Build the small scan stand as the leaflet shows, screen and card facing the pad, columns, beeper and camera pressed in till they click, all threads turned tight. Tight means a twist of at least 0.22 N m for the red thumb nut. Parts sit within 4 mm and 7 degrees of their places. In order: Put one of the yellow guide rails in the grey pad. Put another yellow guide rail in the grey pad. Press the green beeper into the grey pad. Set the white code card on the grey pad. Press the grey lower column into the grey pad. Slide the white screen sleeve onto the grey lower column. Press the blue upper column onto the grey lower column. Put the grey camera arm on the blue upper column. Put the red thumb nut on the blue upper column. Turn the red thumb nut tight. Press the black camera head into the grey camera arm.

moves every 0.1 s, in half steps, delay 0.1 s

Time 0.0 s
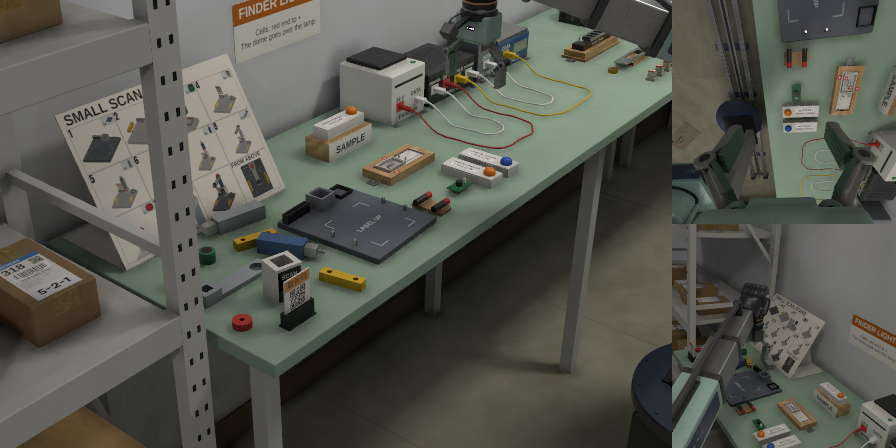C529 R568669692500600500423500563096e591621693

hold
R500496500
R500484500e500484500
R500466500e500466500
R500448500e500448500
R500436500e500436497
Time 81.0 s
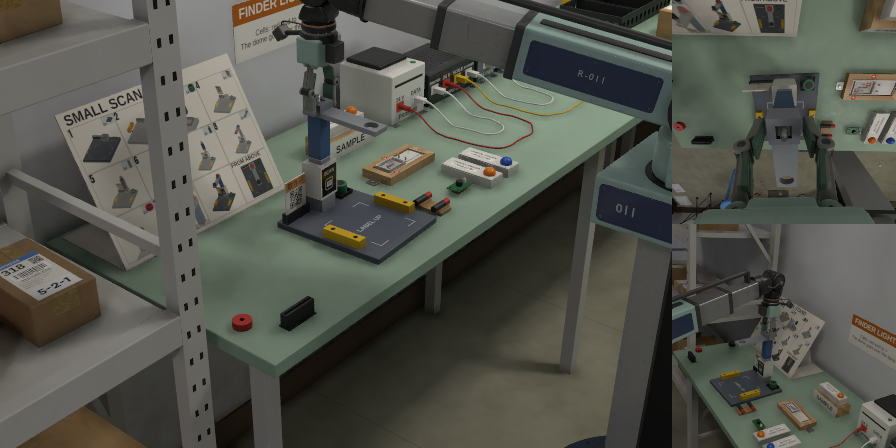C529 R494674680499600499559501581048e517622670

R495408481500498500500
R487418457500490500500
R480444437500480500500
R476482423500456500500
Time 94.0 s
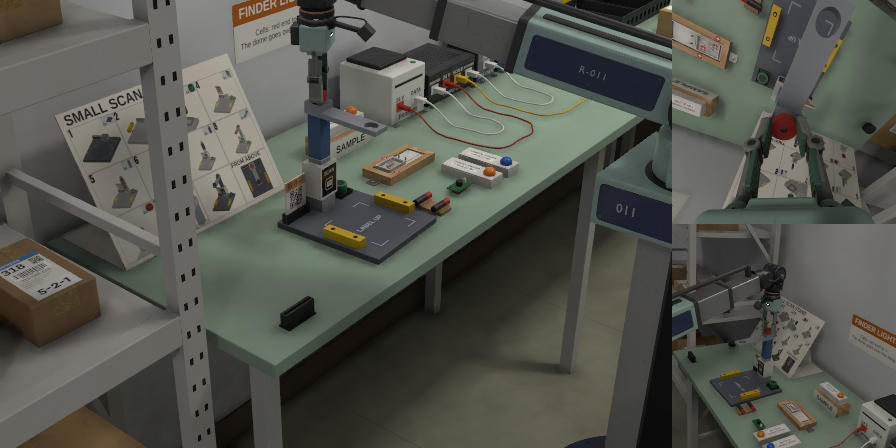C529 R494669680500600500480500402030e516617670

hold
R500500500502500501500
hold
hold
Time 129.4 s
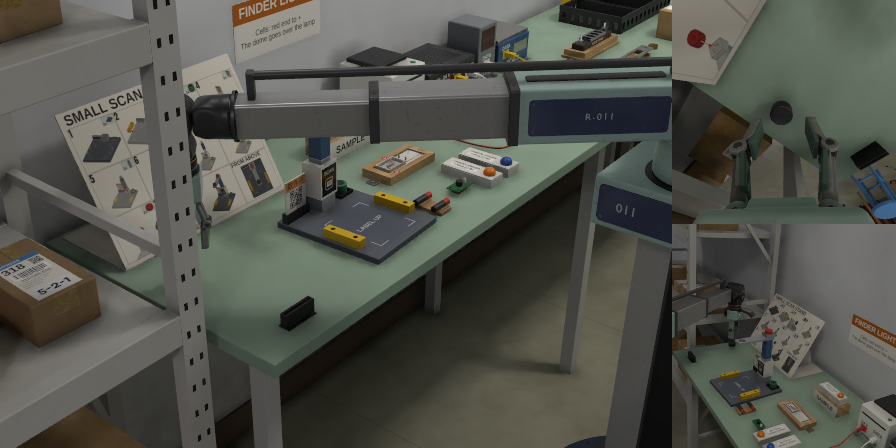C529 R438712616500600501600500507054e463654615

R497510498
hold
hold
R500512500
R501522498
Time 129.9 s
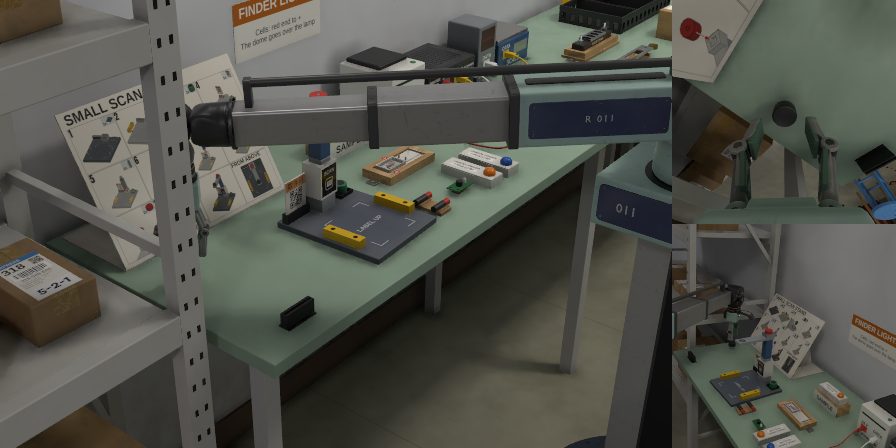C529 R437715615500600500600500508054e462657614

R501538498
R501546498
R501546498
R500536500
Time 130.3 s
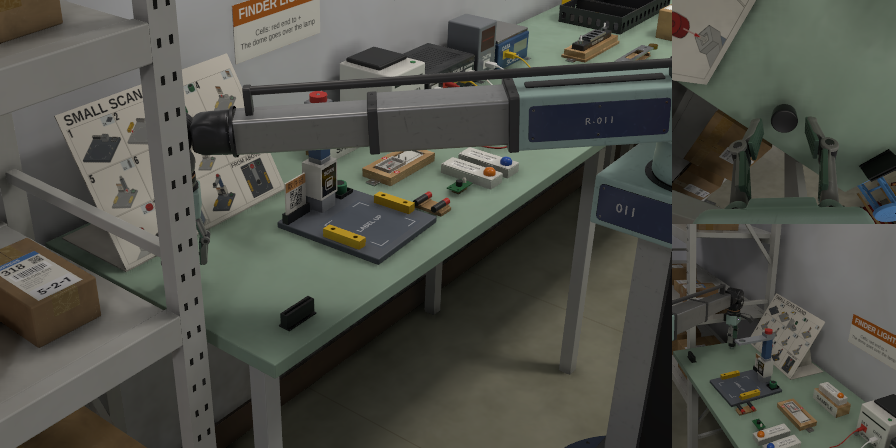C529 R437719614500600500600500508054e462661614

R500522500
hold
hold
R500500500500500500460
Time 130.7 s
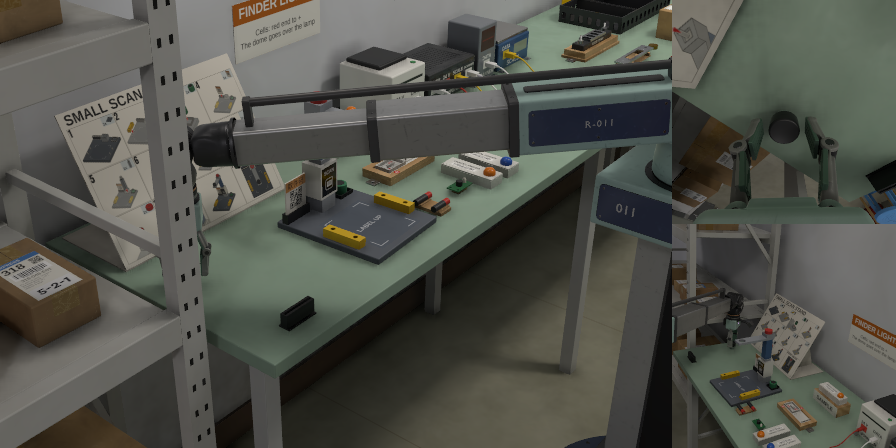C529 R437725614500600500600500508054e462665614

R500500500500500500460
R500500500500500500460
R500500500500500500460
R500502500500500500463
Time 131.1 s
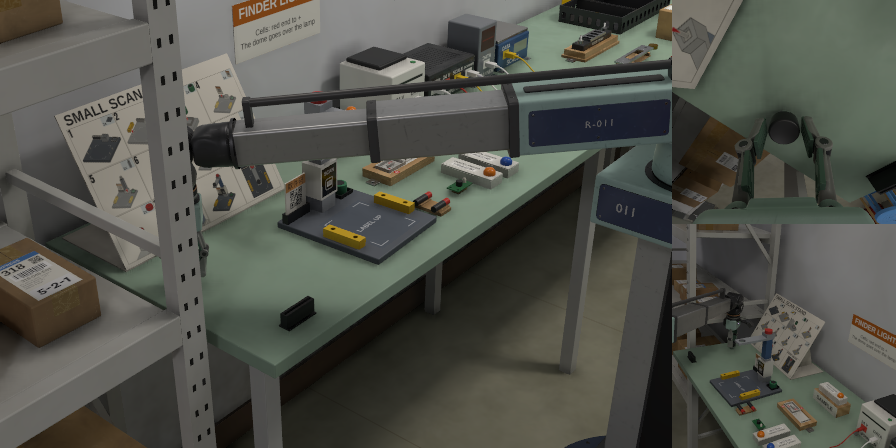C529 R437725614500600500600500508044e462665614

hold
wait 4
R500482500
R502462501
R511438506
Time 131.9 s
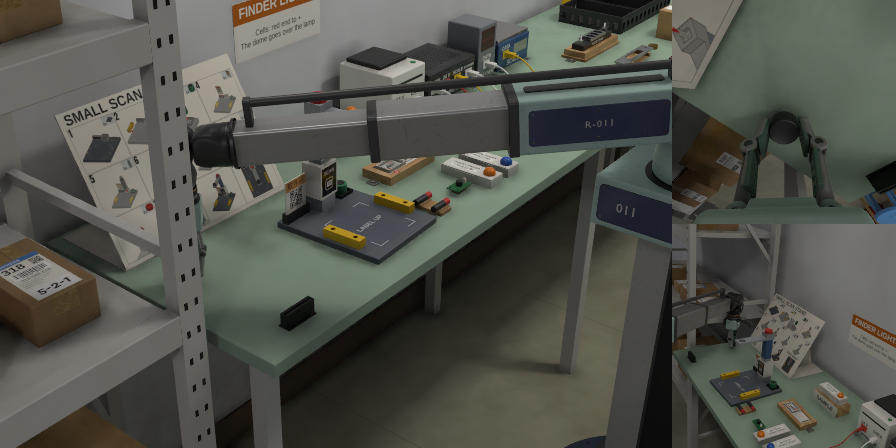C529 R437725614500600500600500508036e462665614

R523428513
R542426525
R563430536500498500500
R580430547
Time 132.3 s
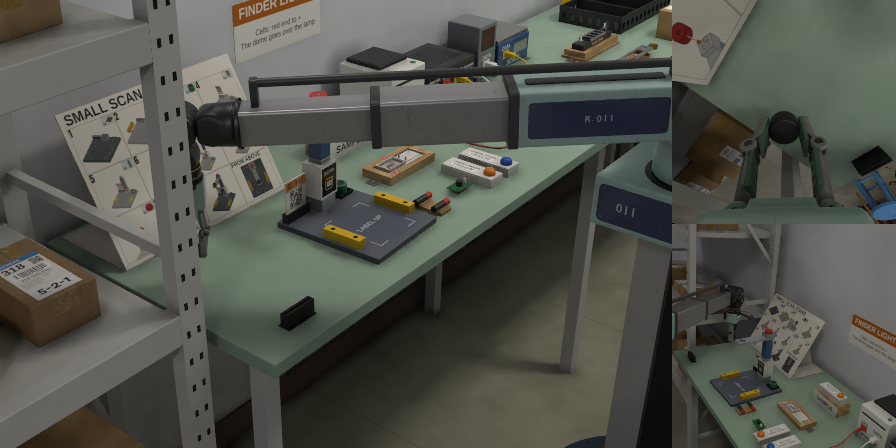C529 R440714616500600500600500508036e465656615

R593430554
R599430556500498500500
R602430558
R602430558501496498500
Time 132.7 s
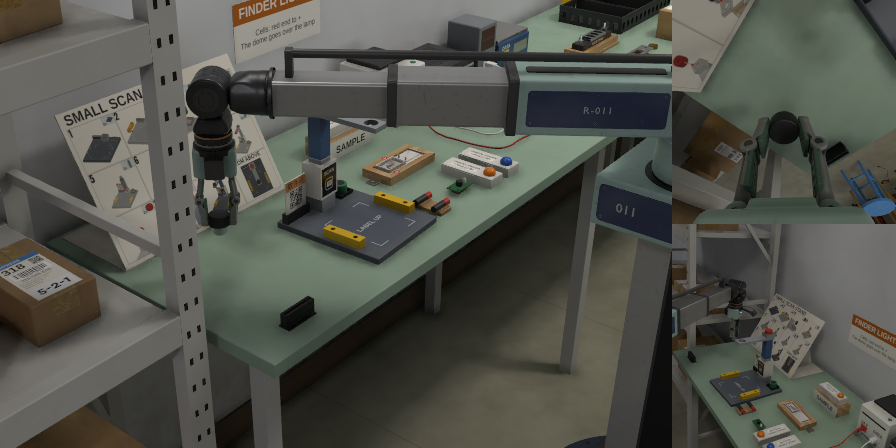C529 R454702624499600500600501509036e479645623

R600430557
R599430558
R600430557500498500500
R600430560500498500500
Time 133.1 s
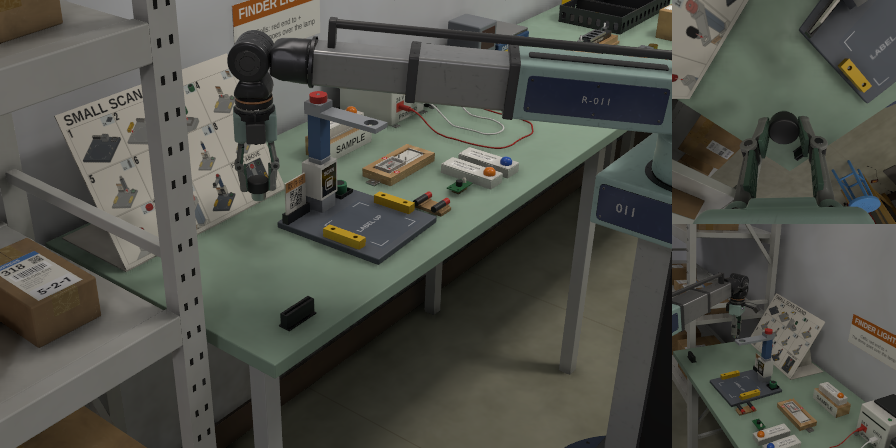C529 R471691634500600500599500511036e496635631

R602430558
R600430557500498500500
R600430557
R600430557501496498500
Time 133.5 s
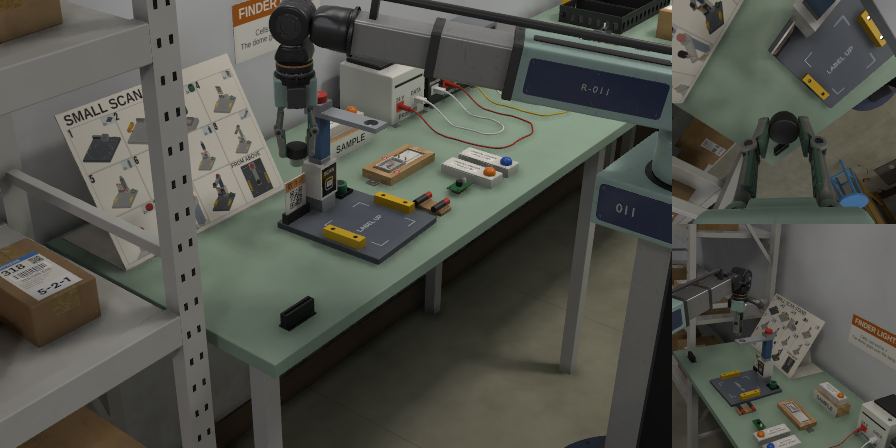C529 R485680643499600500599501512036e512626639

R600430560
R600430557
R599434556500498500500
R591456552
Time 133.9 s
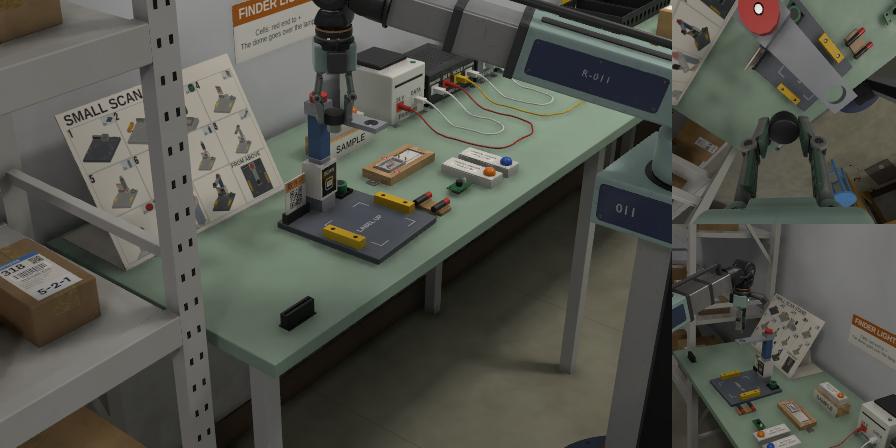C529 R502668652499600500599501514036e528616647

R579484545
R554516531
R529534518
R511532506
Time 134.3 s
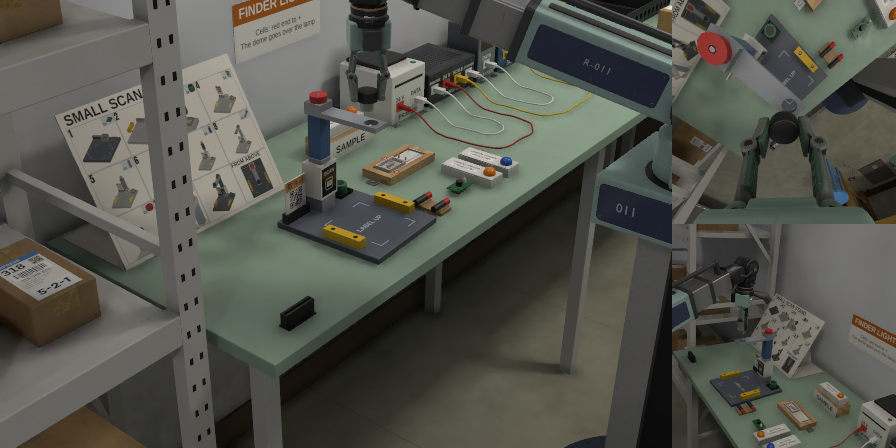C529 R517662662499600500599501514036e540612653

R503520502
hold
hold
hold
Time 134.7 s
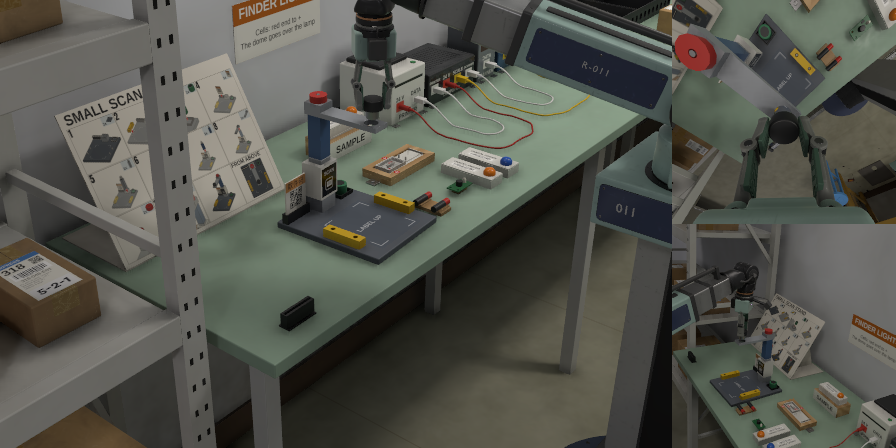C529 R519666662499600500599501514036e542616654

R497508500
R496514499500498497500
R494520501
R496520499
R500522500500500500500
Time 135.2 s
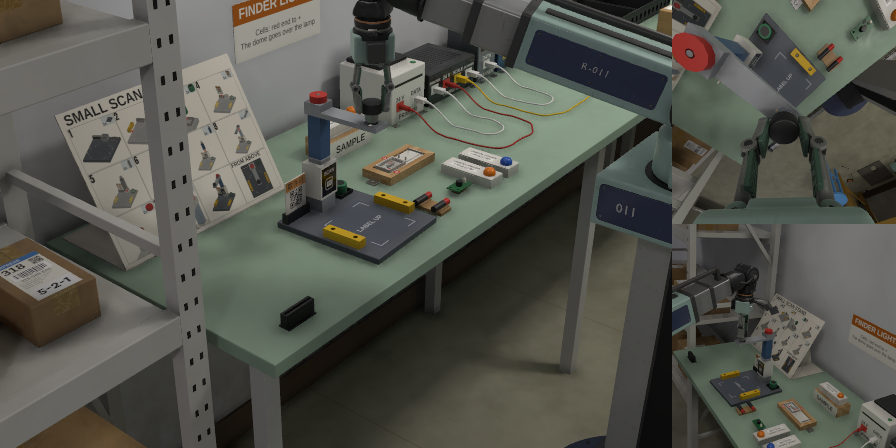C529 R518668662500600500599500515036e541617654

R500524500
R500526500
R500526500
R500524500
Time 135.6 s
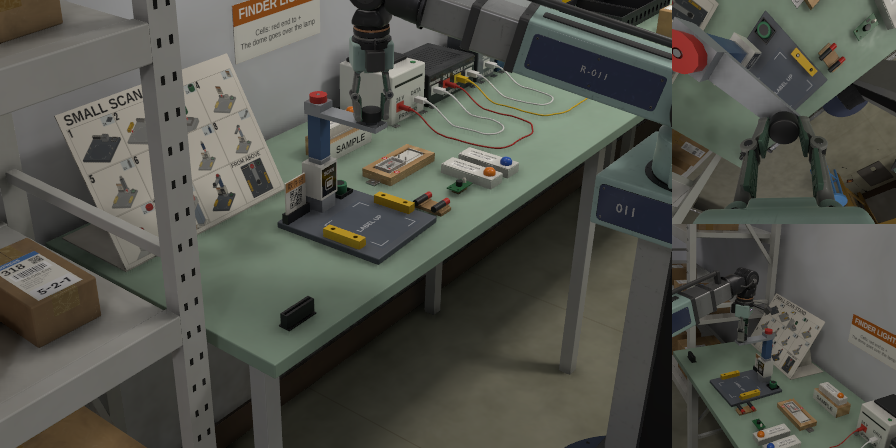C529 R518672662500600500599500515036e541621654

R500524500
hold
hold
hold
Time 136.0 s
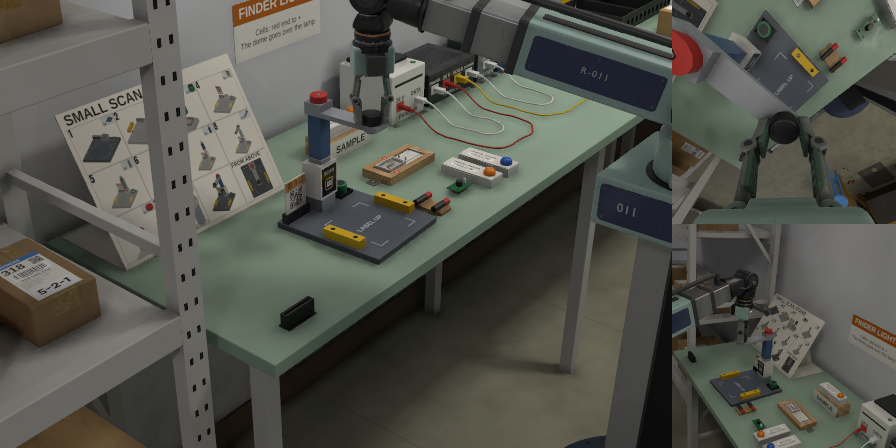C529 R518673662500600500599500515036e541622654

R498516499
R500508500
R500504500
R500498500
R500496500
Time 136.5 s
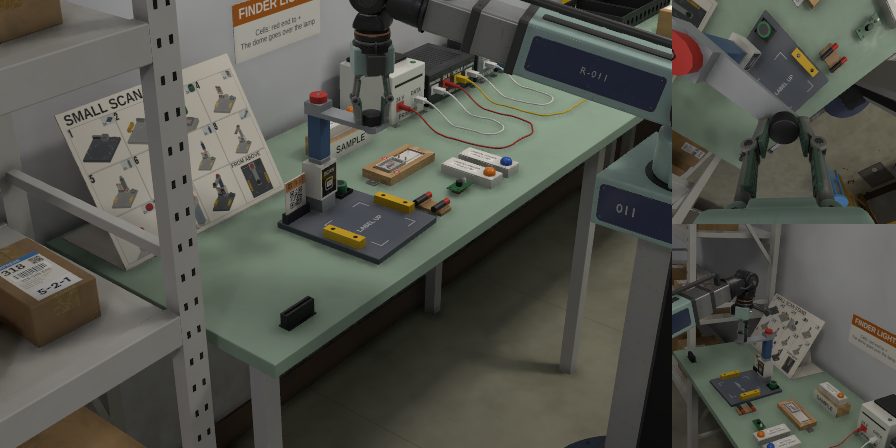C529 R518673662500600500599500515036e541622654

R500494500
hold
hold
R501496498500498500512
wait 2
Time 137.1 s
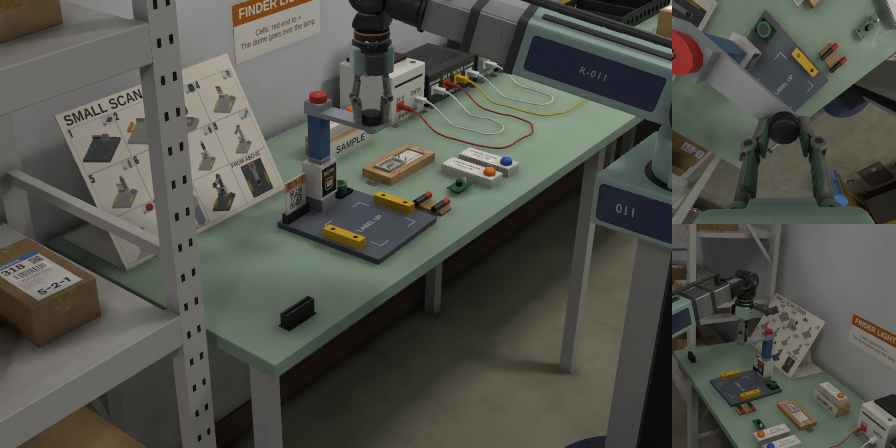C529 R518673662500600500599500515036e541622654

hold
R499498502
R499484502
R500468500
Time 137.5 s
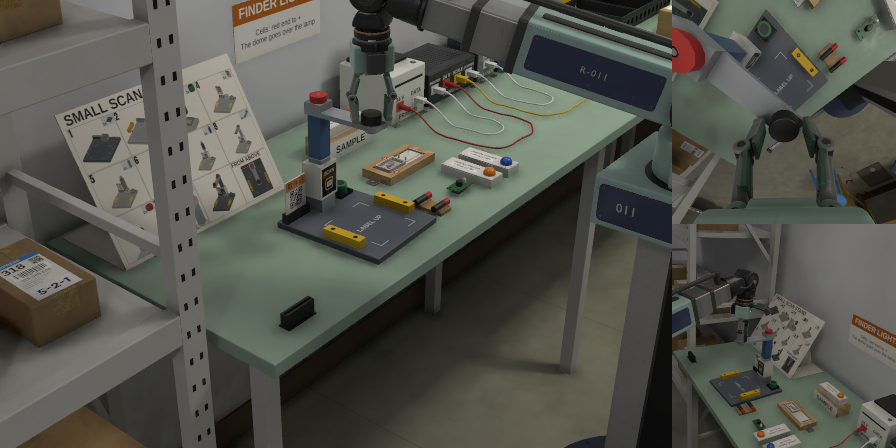C529 R518673662500600500599500516048e541621654

R504450498
R511438496500500500503
R523430493
R539426489500500500508
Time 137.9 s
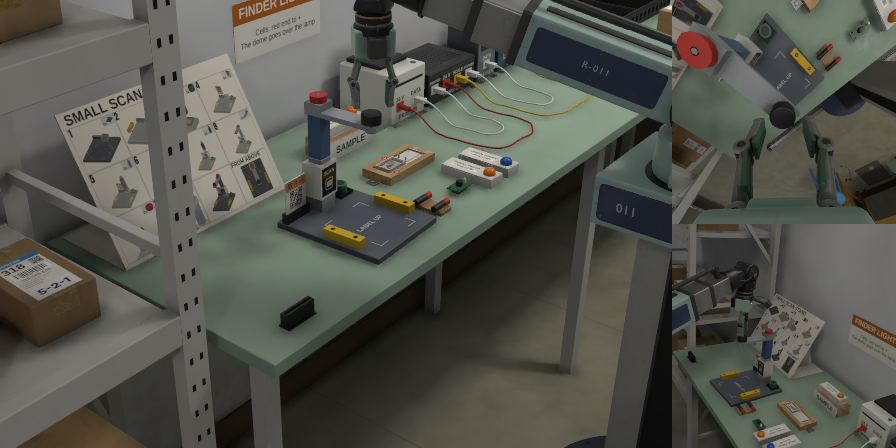C529 R519664662500600500599500516048e541615653

R555426484
R566428480
R559442482
R547456485
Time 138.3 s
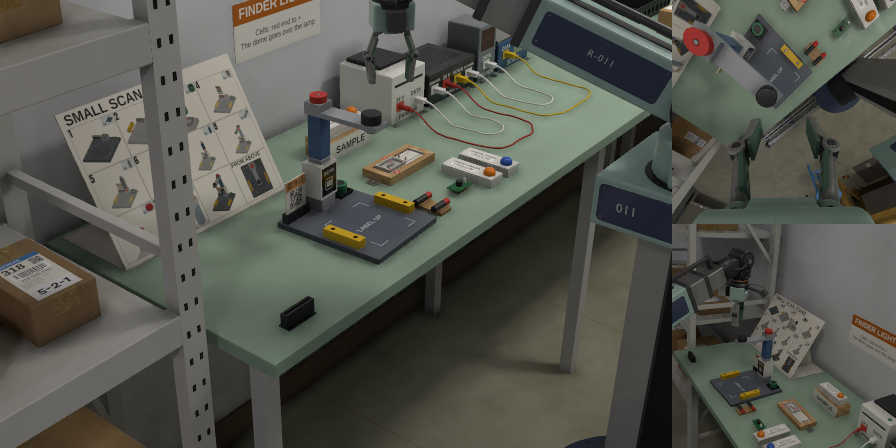C529 R528652660500600500599500516056e548605651

R526476492
hold
hold
R500500500
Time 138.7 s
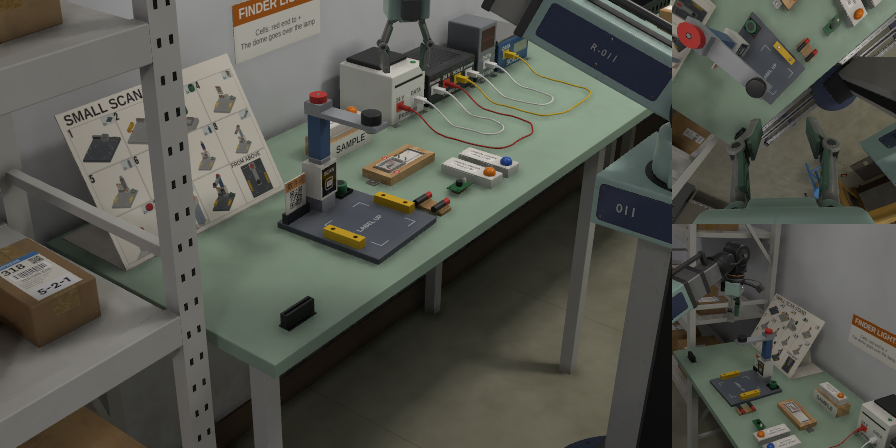C529 R533648658500600500599500516056e554601650

hold
hold
hold
hold
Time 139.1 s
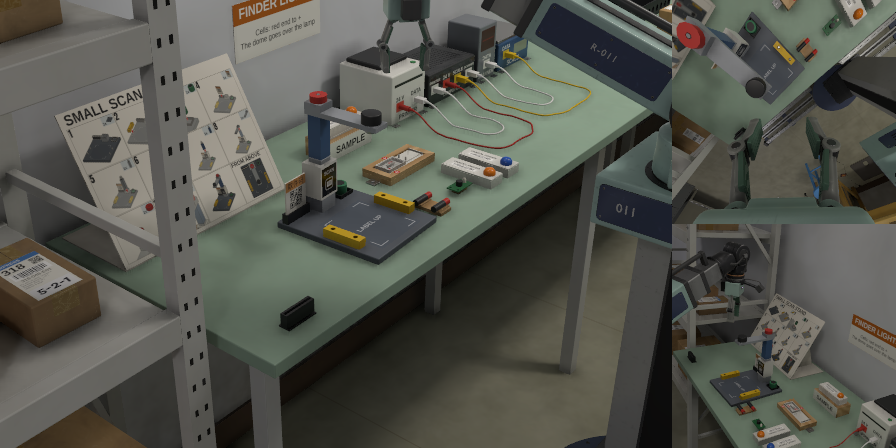C529 R533648658500600500599500516056e554601650

hold
hold
hold
hold
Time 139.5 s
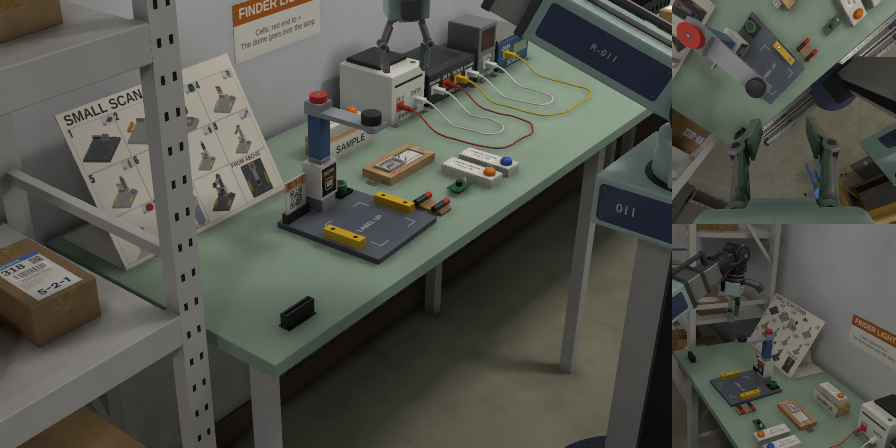C529 R533648658500600500599500516056e554601650

done
